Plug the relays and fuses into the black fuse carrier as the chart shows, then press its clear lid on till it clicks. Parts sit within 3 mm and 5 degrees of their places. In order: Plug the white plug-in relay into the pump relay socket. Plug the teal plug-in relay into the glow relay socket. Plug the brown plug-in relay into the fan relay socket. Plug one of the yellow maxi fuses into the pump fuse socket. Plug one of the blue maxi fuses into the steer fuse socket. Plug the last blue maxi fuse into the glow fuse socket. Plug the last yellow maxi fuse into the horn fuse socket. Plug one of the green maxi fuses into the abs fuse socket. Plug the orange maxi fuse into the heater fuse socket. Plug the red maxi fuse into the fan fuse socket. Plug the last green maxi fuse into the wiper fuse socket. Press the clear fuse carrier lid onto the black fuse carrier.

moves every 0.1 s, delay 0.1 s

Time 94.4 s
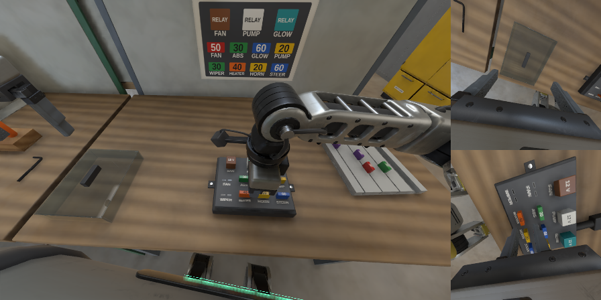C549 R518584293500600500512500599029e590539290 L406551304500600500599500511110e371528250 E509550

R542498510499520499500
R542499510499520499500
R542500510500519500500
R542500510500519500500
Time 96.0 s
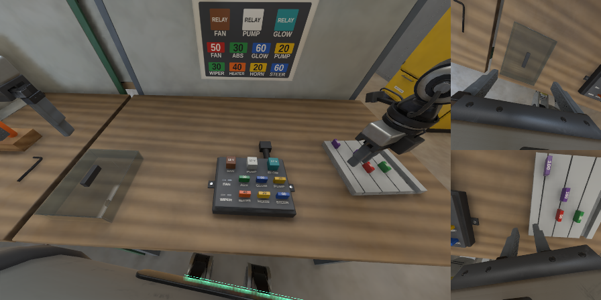C549 R590582311499600500596501528029e625534248 L406551304500600500599500511110e370528250 E509550

R540508510500518500500
R532514508500511500500
R522518505
R511513503501501499500
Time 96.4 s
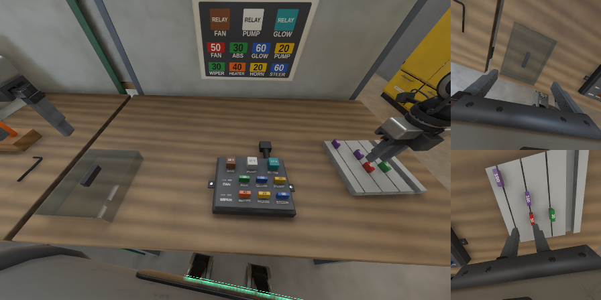C549 R606585315499600500600501504029e626535245 L406551304500600500599500511110e370528250 E509550

R503505501
hold
hold
R500511500e500499501
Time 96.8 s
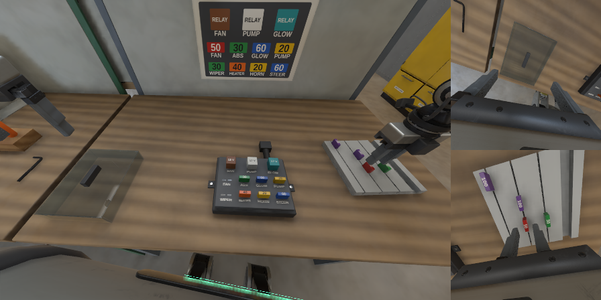C549 R609589315500600500600500503029e626536245 L406551304500600500599500511110e370528250 E509550

R500521500
R500521501
R500515500
R500508500
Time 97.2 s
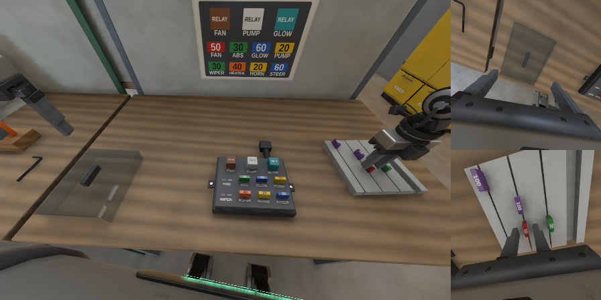C549 R609595315500600500600500503029e626536245 L406551304500600500599500511110e370528250 E509550

hold
hold
R500500500500500500471
hold
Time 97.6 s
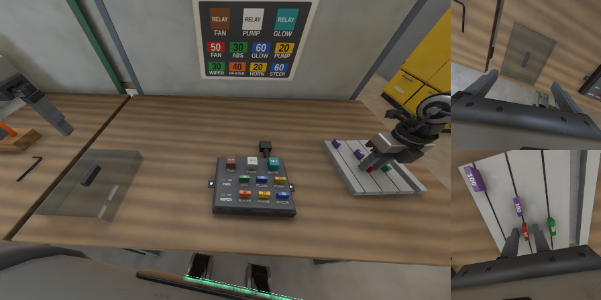C549 R609597315500600500600500503029e626537245 L406551304500600500599500511110e370528250 E509550

hold
hold
R500497500
R499485500
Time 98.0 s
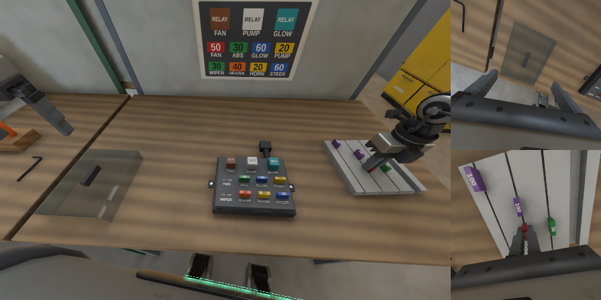C549 R609597315500600500600500503008e626537245 L406551304500600500599500511110e370528250 E509550

R496470500500499500500
R485462499500495500500
R472463497499491500500
R462473495499486500500
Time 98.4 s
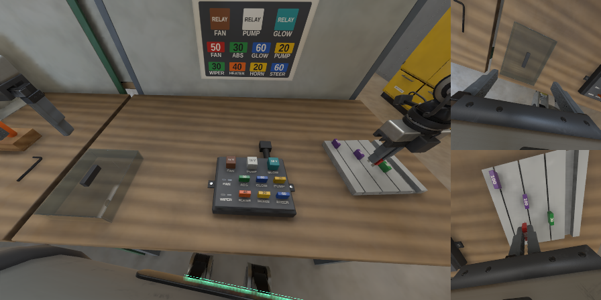C549 R605585315500600501600500508008e626534245 L406551304500600500599500511110e370528250 E509550

R456485495499482500500
R454494495500481500500
R454498495500481501500
R454499495500481501500
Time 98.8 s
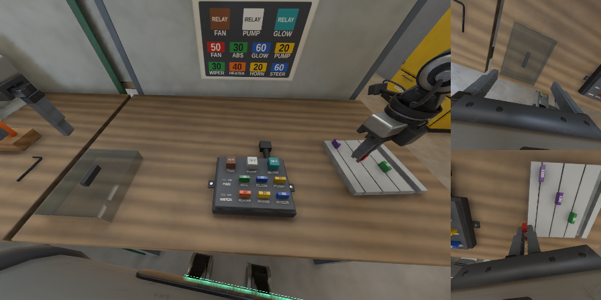C549 R586579313501600500594499533008e624533251 L406551304500600500599500511110e370528250 E509550

R454500495499481500500e490499523
R454500495500481500500
R454500495500481501500
R454501495500481501500
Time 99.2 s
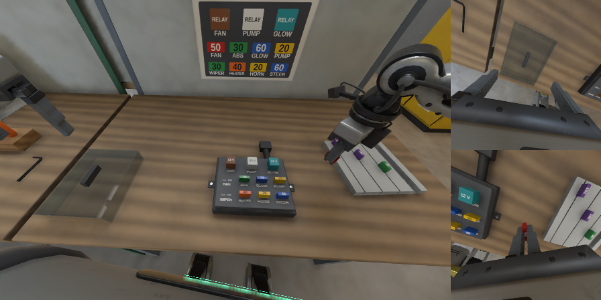C549 R566578311500600500581499558008e620534261 L406551304500600500599500511110e370528250 E509550

R454501495499481500500
R454500495500481500500
R454499495500481500500
R454500495500481501500
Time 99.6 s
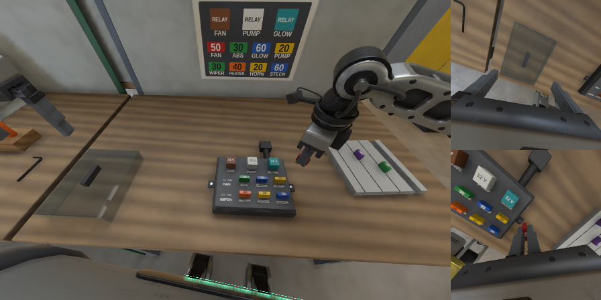C549 R547579308500600500562500579008e611535273 L406551304500600500599500511110e370528250 E509550

R454500495500481501500
R454500495500481500500
R454500495500481500500
R454501495500481500500
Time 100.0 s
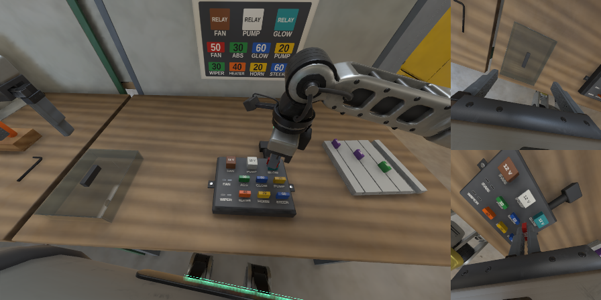C549 R527579306501600500537500593008e597536286 L406551304500600500599500511110e370528250 E509550

R455503495500481501500
R455507495500482501500
R457513495500484501500
R468519496500490500500
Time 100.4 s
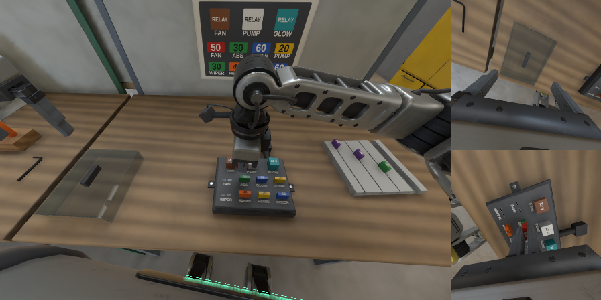C549 R507581304500600500510500599008e580536295 L406551304500600500599500511110e370528250 E509550

R481521498
R492514499
R497505500
hold
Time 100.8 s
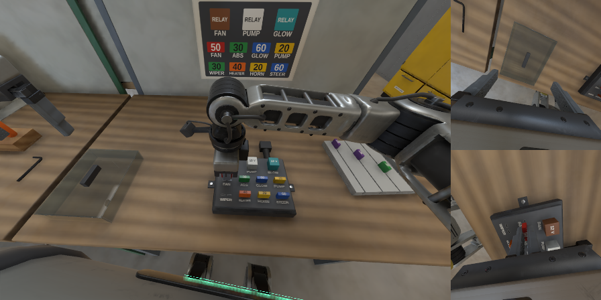C549 R500588303500600500505500600008e571540297 L406551304500600500599500511110e370528250 E509550

hold
R501502500
R501505500
R500509500
R500510500
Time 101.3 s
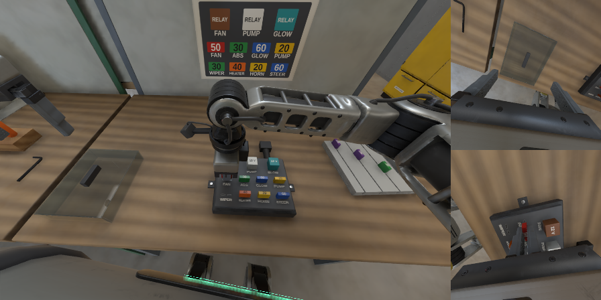C549 R500589303500600500505500600008e571540297 L406551304500600500599500511110e370528250 E509550

R500506500
R500504500
hold
hold
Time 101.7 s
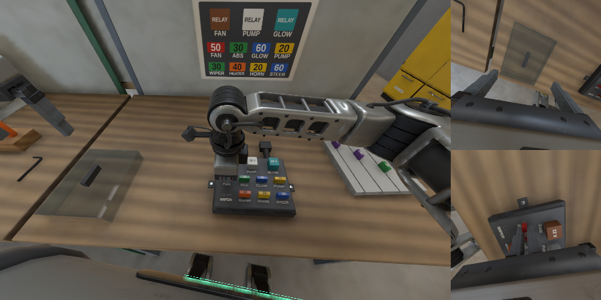C549 R500591303500600500505500600008e571542296 L406551304500600500599500511110e370528250 E509550

R500506500
R500510500
R500513500
R500513500500500500500
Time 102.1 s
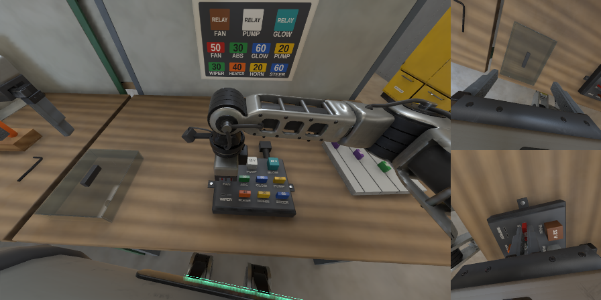C549 R500592303500600500505500600008e571542297 L406551304500600500599500511110e370528250 E509550

R500504500
R500499500
R500498500
hold
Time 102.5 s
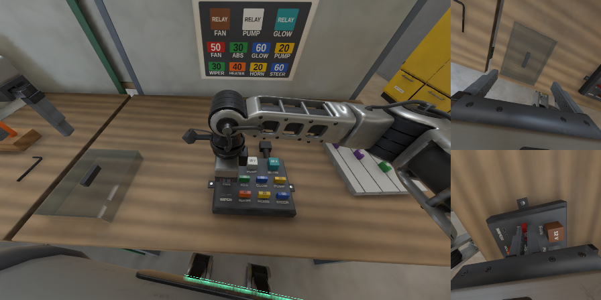C549 R500593303500600500505500600008e572542296 L406551304500600500599500511110e370528250 E509550

hold
hold
R500498500500500500521
hold
hold
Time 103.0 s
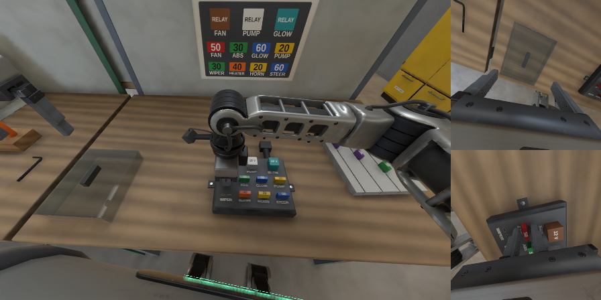C549 R500592303500600500505500600029e572542296 L406551304500600500599500511110e370528250 E509550

hold
R502498500
R508484501500501500500
R518471502500504500500
R533474503500511500500
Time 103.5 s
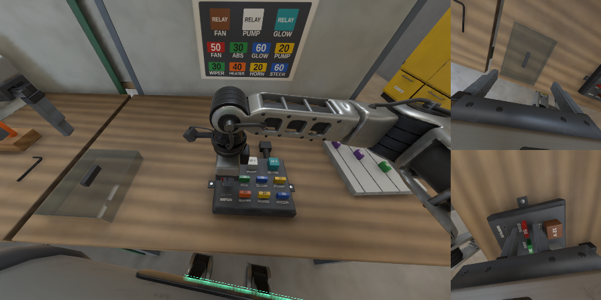C549 R501589303500600500505500600029e573541296 L406551304500600500599500511110e371528250 E509550

R546485505500517500500
R552494506500519500500
R553498505500519500500
R553500505499520500500
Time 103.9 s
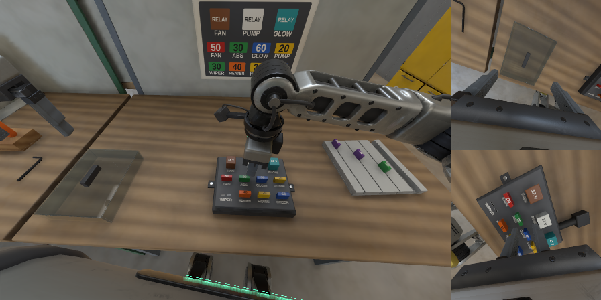C549 R519582305500600500526500597029e589537291 L406551304500600500599500511110e370528250 E509550

R553500505499520500500
R553500505500519499500
R553500505500519499500
R553500506500520500500
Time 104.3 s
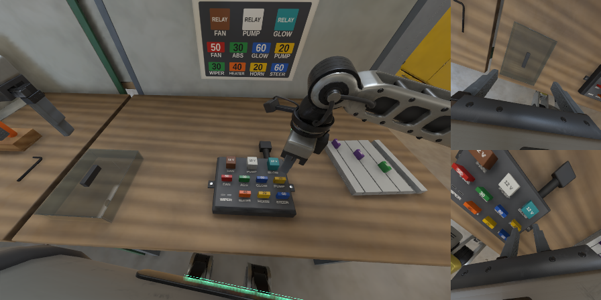C549 R542581307500600500553500585029e607537277 L406551304500600500599500511110e370528250 E509550

R553501506500520500500
R552500506500519499500
R552500505500519499500
R553500505500520500500
